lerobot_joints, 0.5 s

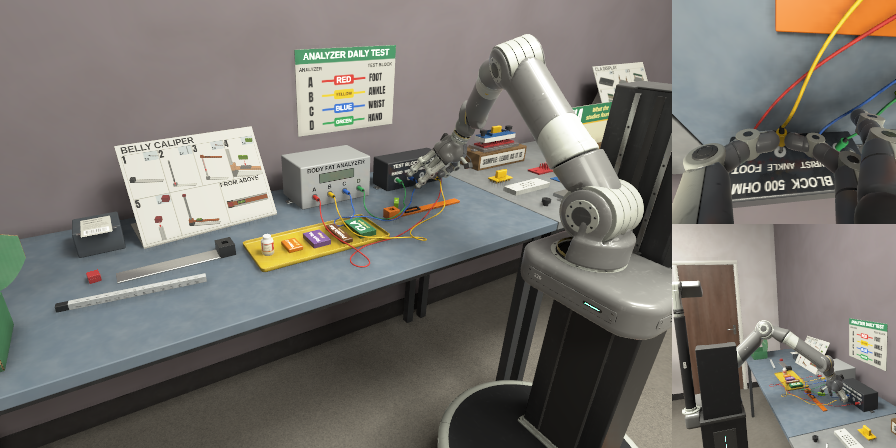R joints 89 42 -29 89 42 47 -157, -114 -701 57, 9 -45 -89, 99 -1 11, 5, tips 0 -18 159, 30 95 176, 0 11 161, -30 95 176. Torso joints 665. Base. Camera 933 467 604, -43 -79 -43, -88 48 -1
{"j1.pos": 88.9, "j2.pos": 42.0, "j3.pos": -29.2, "j4.pos": 88.6, "j5.pos": 42.2, "j6.pos": 46.9, "j7.pos": -156.9, "grip.pos": 4, "thumb_x.pos": 0.0, "thumb_y.pos": -18.0, "thumb_z.pos": 159.0, "index_x.pos": 30.3, "index_y.pos": 95.4, "index_z.pos": 175.8, "middle_x.pos": 0.0, "middle_y.pos": 10.8, "middle_z.pos": 160.8, "ring_x.pos": -30.3, "ring_y.pos": 94.9, "ring_z.pos": 176.2, "t1.pos": 665.2, "forward.pos": 0.0, "left.pos": 0.0, "turn_left.pos": 0.0}

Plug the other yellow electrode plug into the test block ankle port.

{"j1.pos": 89.6, "j2.pos": 44.9, "j3.pos": -28.4, "j4.pos": 85.5, "j5.pos": 43.4, "j6.pos": 46.4, "j7.pos": -156.9, "grip.pos": 0, "thumb_x.pos": 0.0, "thumb_y.pos": -2.0, "thumb_z.pos": 148.6, "index_x.pos": 30.3, "index_y.pos": 95.1, "index_z.pos": 176.0, "middle_x.pos": 0.0, "middle_y.pos": -13.8, "middle_z.pos": 143.8, "ring_x.pos": -30.3, "ring_y.pos": 94.7, "ring_z.pos": 176.3, "t1.pos": 665.2, "forward.pos": 0.0, "left.pos": 0.0, "turn_left.pos": 0.0}
